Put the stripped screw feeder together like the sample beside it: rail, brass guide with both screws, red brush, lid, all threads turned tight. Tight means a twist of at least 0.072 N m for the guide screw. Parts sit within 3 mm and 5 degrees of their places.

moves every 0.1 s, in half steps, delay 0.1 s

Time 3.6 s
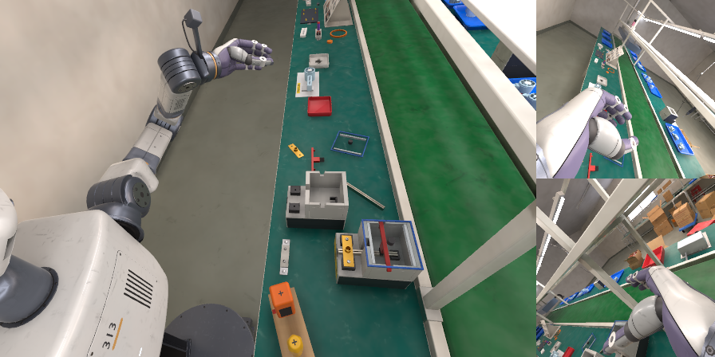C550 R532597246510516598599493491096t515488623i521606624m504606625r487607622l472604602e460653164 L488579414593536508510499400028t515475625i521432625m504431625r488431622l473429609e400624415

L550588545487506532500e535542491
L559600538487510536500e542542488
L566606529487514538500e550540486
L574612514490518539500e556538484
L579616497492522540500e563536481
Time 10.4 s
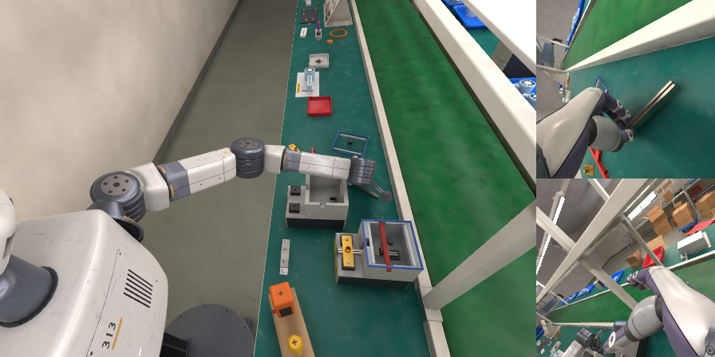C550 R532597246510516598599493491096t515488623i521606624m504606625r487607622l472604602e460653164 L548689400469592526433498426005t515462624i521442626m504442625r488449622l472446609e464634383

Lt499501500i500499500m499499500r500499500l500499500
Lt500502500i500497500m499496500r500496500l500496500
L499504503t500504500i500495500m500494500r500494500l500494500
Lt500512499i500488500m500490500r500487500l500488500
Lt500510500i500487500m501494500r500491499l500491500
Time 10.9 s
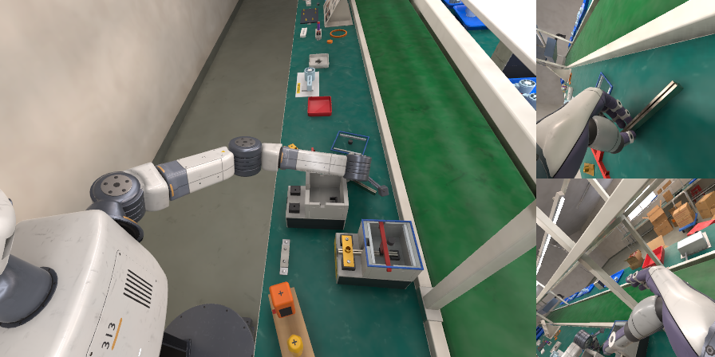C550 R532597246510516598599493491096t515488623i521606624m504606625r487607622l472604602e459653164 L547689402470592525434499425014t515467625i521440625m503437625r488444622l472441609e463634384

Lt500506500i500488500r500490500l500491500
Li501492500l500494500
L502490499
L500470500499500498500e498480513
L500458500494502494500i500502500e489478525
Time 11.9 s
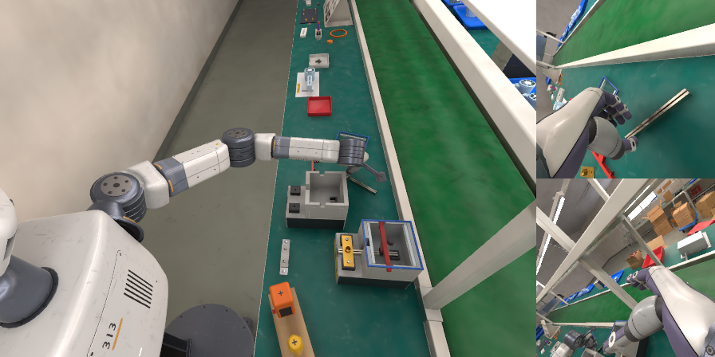C550 R532597246510516598599493491096t515488623i521606624m504606625r487607622l472604602e460653164 L548682402480597513432496427029t515475625i521431625m504432625r487432622l472429609e458631391

L504492501474506483500
L503500501479504488500
L500506500487502492500
hold
hold
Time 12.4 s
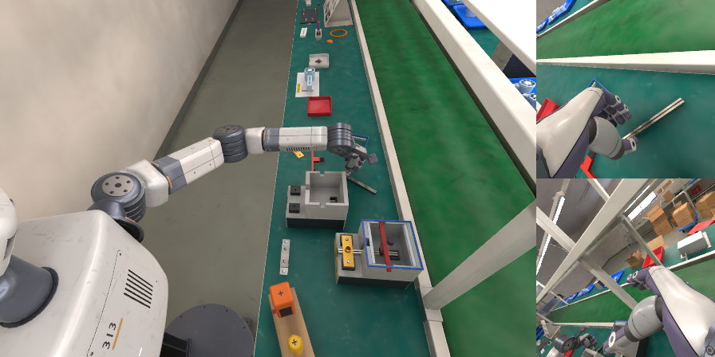C550 R532597246510516598599493491096t515488623i521606624m504606625r487607622l472604602e460653164 L549680401492599493428490432029t515475625i521431625m504432625r487432622l472429609e451632397

hold
L500518500t500497500i500503501m500502500r500502500l500502500
L502536499500502500500t501494499i499501500
L501544497t500498500i500503500
L501536497t501494499i500503499m500502499r500506500l500506500
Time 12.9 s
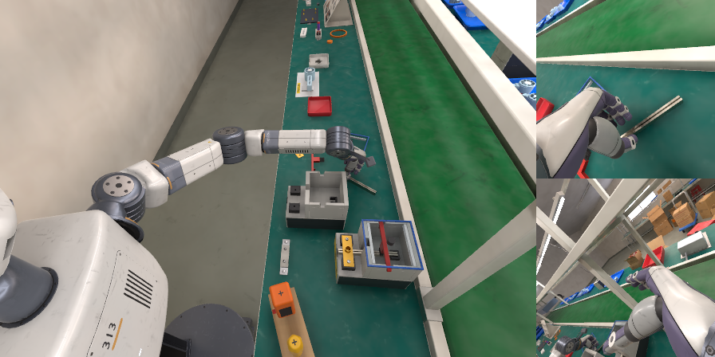C550 R532597246510516598599493491096t515488623i521606624m504606625r487607622l472604602e460653164 L549686401492599493427490432023t515471624i521433625m504434625r488433622l472431609e451634396

L499528498t500497500i500504500m500505500r500505500l500505500
L500520500t500497500i500504500r500505500l500505500
L501510502t500498500i500504500m500504500r500505500l500506500
Lt500497500i500504500m500505500r500505500
Lt500497500i500504500m500505500r500506500l501506500
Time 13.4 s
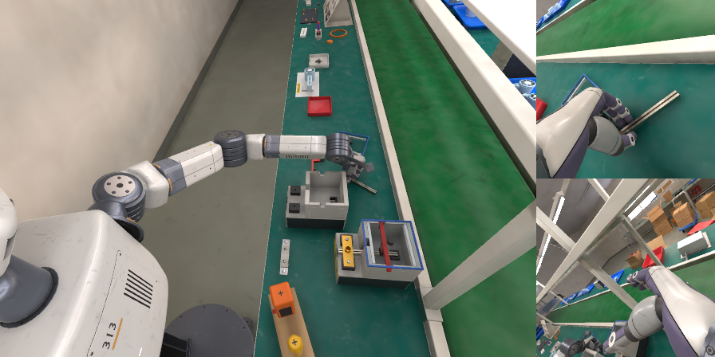C550 R532597246510516598599493491096t515488623i521606624m504606625r487607622l472604602e460653164 L549690401493600493427490432012t515467624i521439625m504440625r487442622l472440609e451636395

Lt500497500i500504500m500505500r500506500l501506500
Lt500501500i500505500m500505500r500505500l500505500
L500502500i500505500m500500499r500501499
Lt500495499i500501499m500501499r500502499
Lt501486496i499503498m500503498
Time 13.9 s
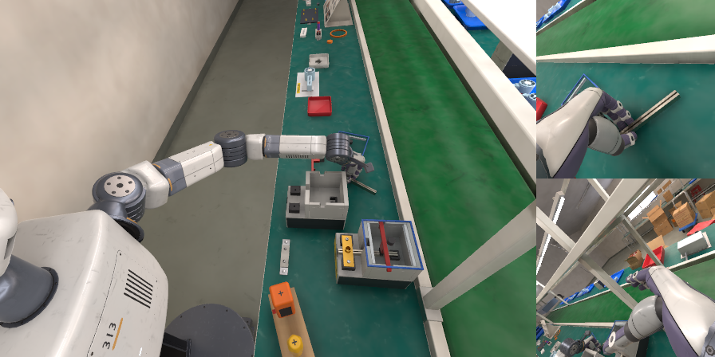C550 R532597246510516598599493491096t515488623i521606624m504606625r487607622l472604602e460653164 L549690401493600493427490432008t516468624i521444626m504444625r487447622l472446609e451636395

Lt501480493i499507497m500505498r501502499
Lt502480493i499509497r501503499
Lm500505498
L500496500t501482493
L501486502
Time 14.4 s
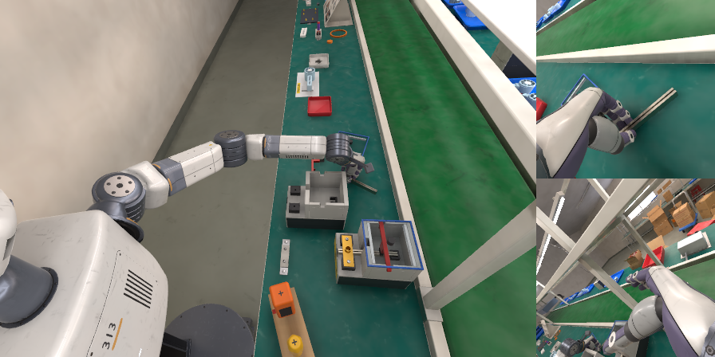C550 R532597246510516598599493491096t515488623i521606624m504606625r487607622l472604602e460653164 L549690401492599493427490432005t516464624i520443625m504445625r488447622l472447609e451636395

L501470502500504500500i500510496
L500454500500510500500
L501446497500520500500
L501446496500532500500e493470517
L503446495500544500500e491470518
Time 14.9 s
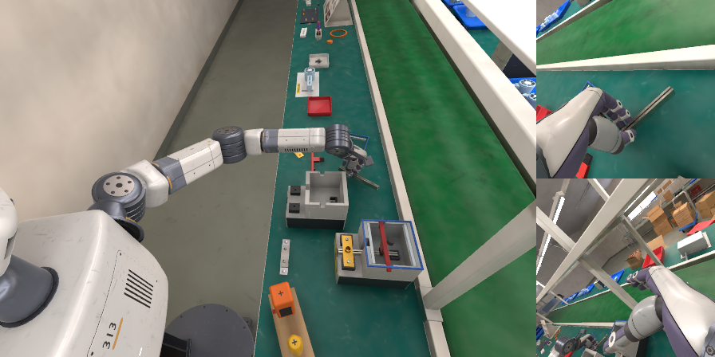C550 R532597246510516598599493491096t515488623i521606624m504606625r487607622l472604602e460653164 L549680401491599494419490442004t516463623i521442626m503445625r488448622l472447609e450632398

L502440493500554500500
L502434487500560500500
L503432484500562500500t499484494i499512495m501506497r500503499
L504434480500564500500
L505434475500564500500
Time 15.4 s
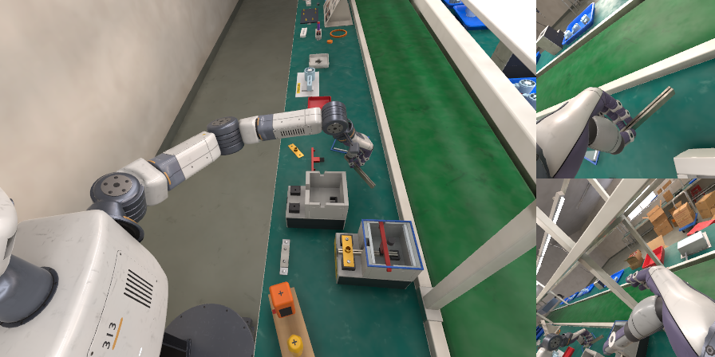C550 R532597246510516598599493491096t515488623i521606624m504606625r487607622l472604602e460653164 L550665398490599500402490486004t516463624i520442625m504445625r488448621l472447609e449626400

L500438468500564500500
L498440463499564498500
L491446459499564498500
L485452454500564500500
L476460453500564500500
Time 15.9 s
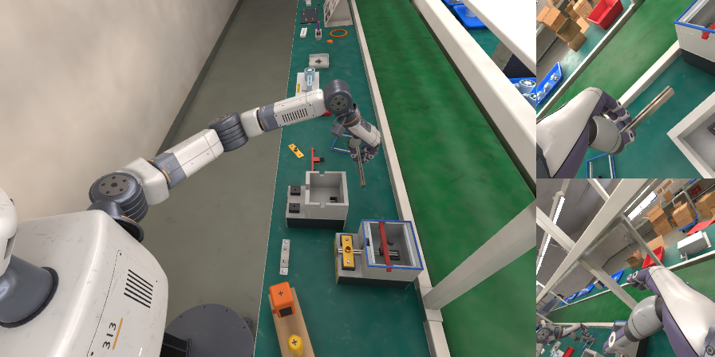C550 R532597246510516598599493491096t515488623i521606624m504606625r487607622l472604602e460653164 L549652389492600505408490538004t516463624i520442625m504445625r487449621l472447609e453622398

L465466452500566500500
L454474456500564500500
L448482458500564500500e490496508
L443490462500564500500
L439494463500564500500t498484494
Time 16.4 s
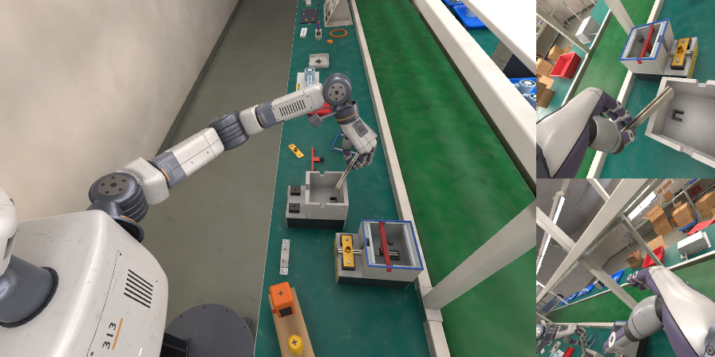C550 R532597246510516598599493491096t515488623i521606624m504606625r487607622l472604602e460653164 L540646379496600509437490577004t516463624i520442625m504445625r487449621l472447609e453621399

L437498468498564501500
L436504471498564501500
L437508474499562503500
L439510476501558502500
L447512479501552502500
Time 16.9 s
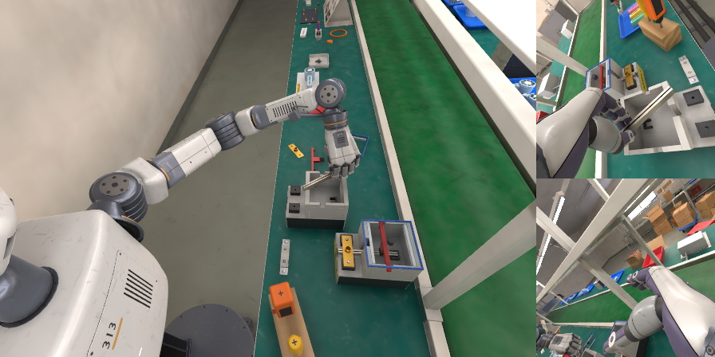C550 R532597246510516598599493491096t515488623i521606624m504606625r487607622l472604602e460653164 L525646372501600509484491598004t516463624i520442625m504445625r487449621l472447609e449623401

L455514485500546500500
L467514490498536501500
L477514493499526503500e496504501
L488512496501516502500t497484494e498500501
L495506497e500498500
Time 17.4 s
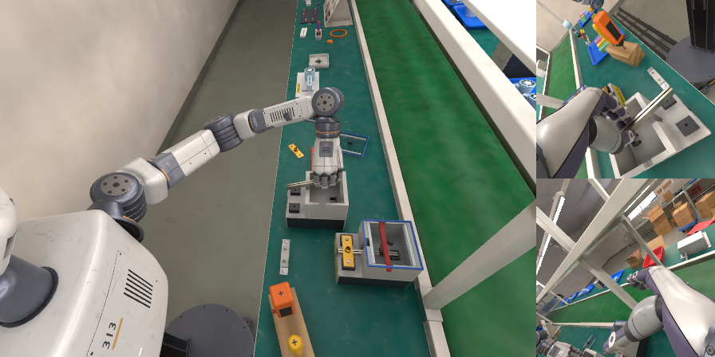C550 R532597246510516598599493491096t515488623i521606624m504606625r487607622l472604602e460653164 L516650369504600508517491598005t516463624i520442625m504445625r487449621l472447609e447625401

L499500498500502500500e500498500
hold
hold
L500508500497506505500
L500518500493514511500
L499528498492518513500e520504485
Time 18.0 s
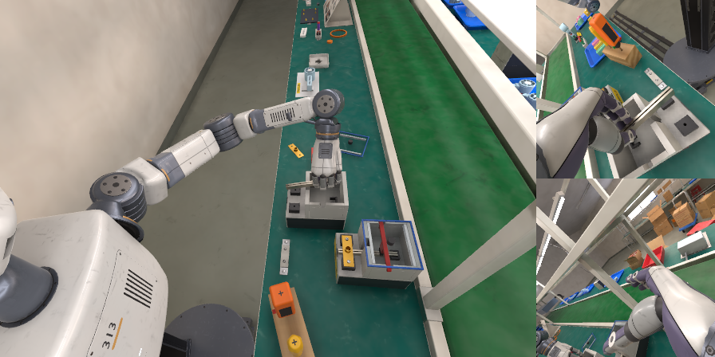C550 R532597246510516598599493491096t515488623i521606624m504606625r487607622l472604602e460653164 L516651368503600507521492598005t516464624i520443625m504445625r487449621l472447609e449625400

L500532500492518513500e517496488
L500544500494512508500e508502493
L498556501497506505500e501512496
L498560501
L500554500
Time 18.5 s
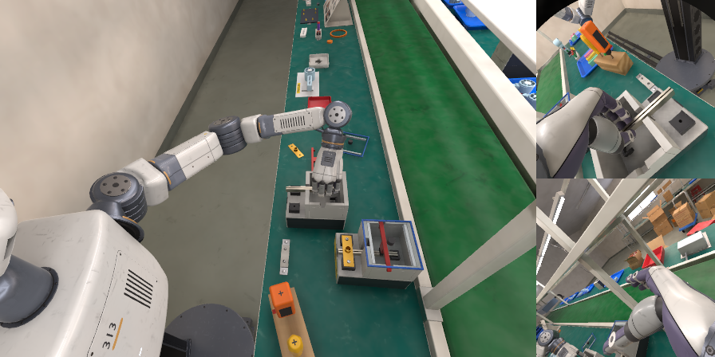C550 R532597246510516598599493491096t515488623i521606624m504606625r487607622l472604602e460653164 L516662368496600502531499595005t516464624i520443625m504445625r487449621l472447609e451627399

L500544500
L499534498
L500522500
L500512500
L502504499
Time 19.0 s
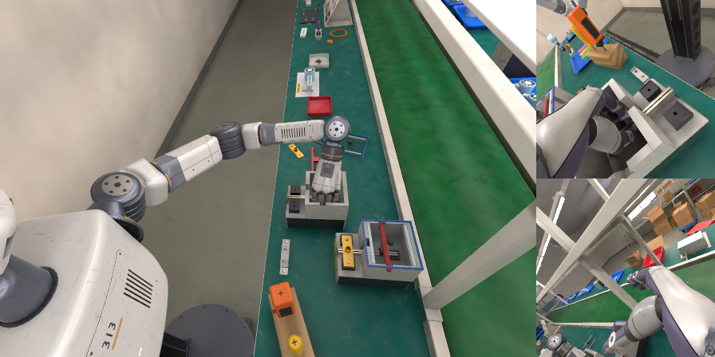C550 R532597246510516598599493491096t515488623i521606624m504606625r487607622l472604602e459653164 L516671368495600502531499595005t516464624i520443625m504445625r487449621l472447609e450630398

L504502499
L504502499
L500504500t497488496i500508497m500504498
L498504501t499496499i500503499m500501499r500501500
Lt500501500i500499500m500499500r500499500l500499500
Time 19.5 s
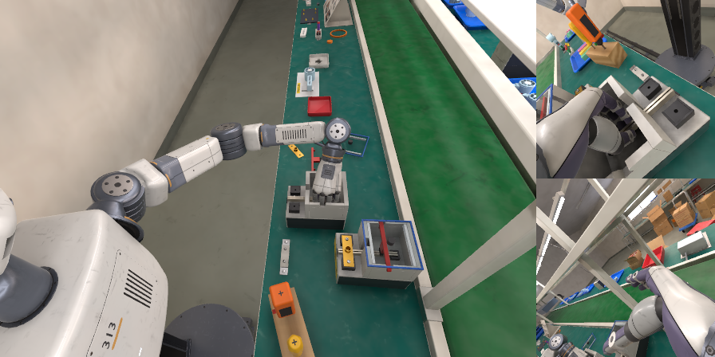C550 R532597246510516598599493491096t515488623i521606624m504606625r487607622l472604602e460653164 L516672368496600502531499595005t516464624i520443625m504445625r487449621l472447609e451630398

L500502500t500503500i500497500m500497500r500496500l500496500
Lt500504500i500495500m500495500r500495500l500494500
hold
Li500498500m500495500r500491500l500491500
Lt500501500m500497501
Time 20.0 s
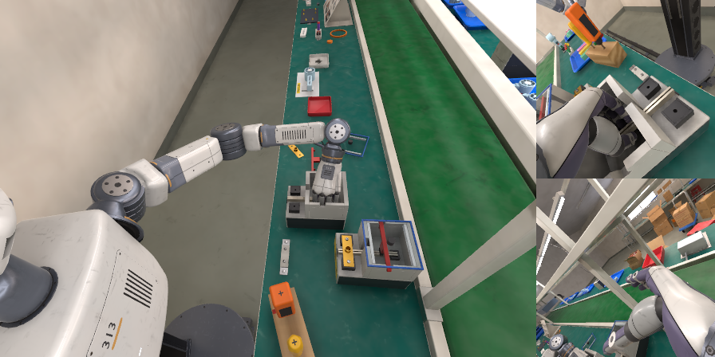C550 R532597246510516598599493491096t515488623i521606624m504606625r487607622l472604602e460653164 L516672368496600502531499595015t516469624i520437625m504440624r487443622l472441609e450630398

L500484500i501500500m500498501
L500456500
L500426500m500499500
L500408500
L500410500e509460503
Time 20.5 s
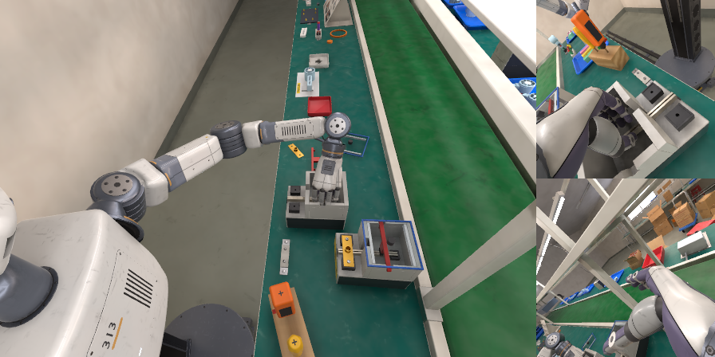C550 R532597246510516598599493491096t515488623i521606624m504606625r487607622l472604602e460653164 L516665368496600502531499595017t516469624i521437625m504437625r487436622l472434609e451628398

L500426500e510452505
L500452500e504462505
L500478500
hold
hold
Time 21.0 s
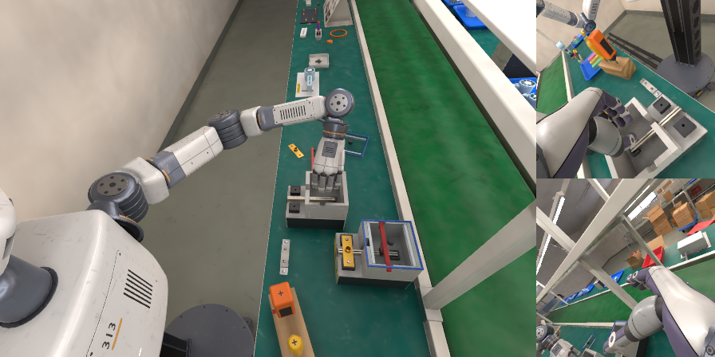C550 R532597246510516598599493491096t515488623i521606624m504606625r487607622l472604602e460653164 L516650368496600503531499595017t516469624i521437625m504437625r487436622l472434609e452620399

Li500499500
L500500500t499505501i499493502m500503498r500501500
Lt499518503i498480503m501515486r501511492l502505498
Lt499532501i496467500m502518469r502521475l506519487
Lt500535497i495467496m502514459r502522457l508528468
Lt500525496m501504467r502511459l504519459
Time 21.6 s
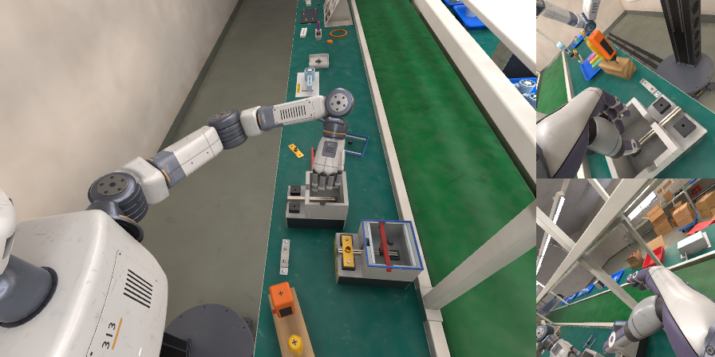C550 R532597246510516598599493491096t515488623i521606624m504606625r487607622l472604602e460653164 L516650368495600502531499595047t514494627i518409627m505455600r489455602l477449600e452620399

Lr501502476l501506469
Lt501504499m500500494r500497491
Lr500499496l500498495
Lr500499497l500499497
Lr500500498l500500498
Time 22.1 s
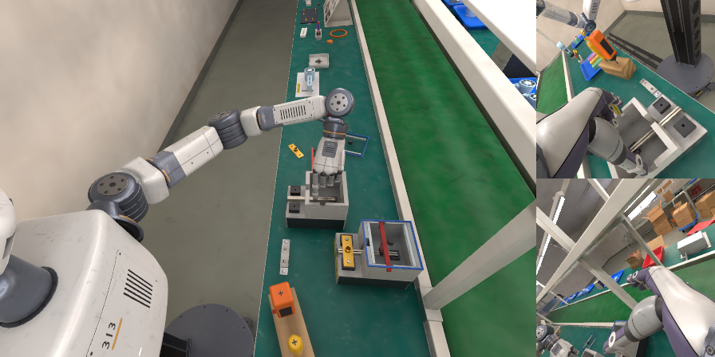C550 R532597246510516598599493491096t515488623i521606624m504606625r487607622l472604602e460653164 L516650368496600502531499595071t515512623i515395624m506457575r490459567l479461561e452620399

Lt500496501i500503501
L497494518499494496500t500485501i500517499l500500499
L492486540497486490500t500484499i500517498
L486486572495476485500t500488496i500513492
L482494592496470482500t500490490i501512484
L480506606498466480500t500489485i501511487
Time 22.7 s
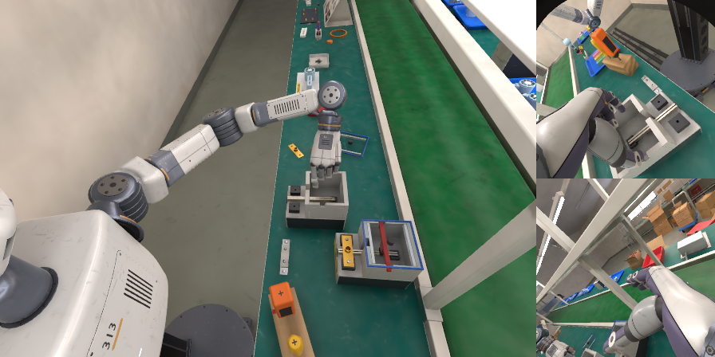C550 R532597246510516598599493491096t515488623i521606624m504606625r487607622l472604602e460653164 L515648377502600500521499598042t516494621i515416619m506457575r490459566l478461560e443619405

L480512607497464478500t500490487i501510492
L479518610499464477500t501488492i501508498
L479522608501464477500t500496497i500502498m500500499r500500499e410490534
L480528606501464479500t500500499i500501500e416486527
L480532606503464478500t500499500i500501501
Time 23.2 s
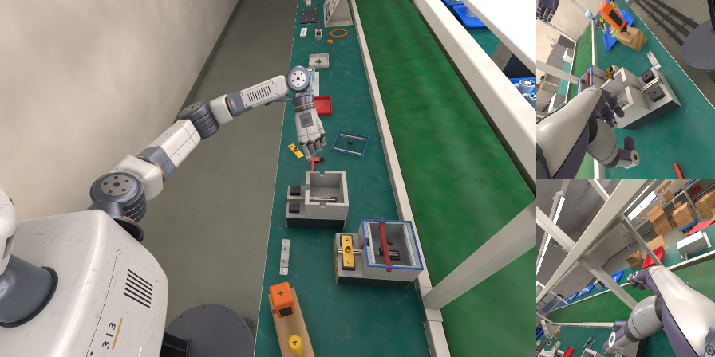C550 R532597246510516598599493491096t515488623i521606624m504606625r487607622l472604602e460653164 L510651403520598503491499600021t516479606i517429607m506457574r490459566l478461559e423618414

L481536603503464478500t501497500i500502501
L482542600505464477500r500500501
L483548596508464479500t501495499i501506498r500500499
L482554592510464478500t499500500i500501500r499500500
L484564585510466480500t500501500i500499500m500500501r500500501
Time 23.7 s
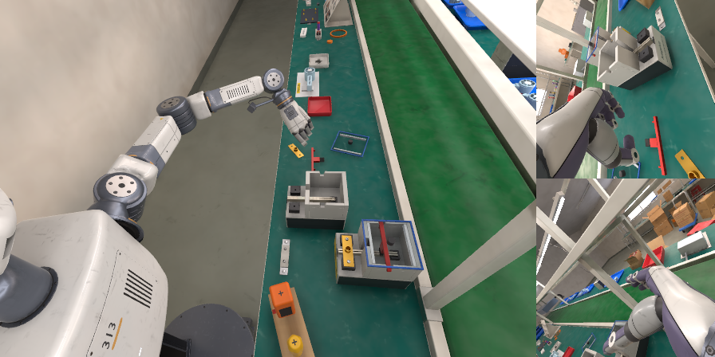C550 R532597246510516598599493491096t515488623i521606624m504606625r487607622l472604602e460653164 L506661428535593515461500592015t517475606i517433607m506457574r490460565l478461559e407615416

L484574579510464480500t500501501r500500501
L489580563511466482500
L490582547511468484500t500499500
L495572529510474486500
L497560516510480491500
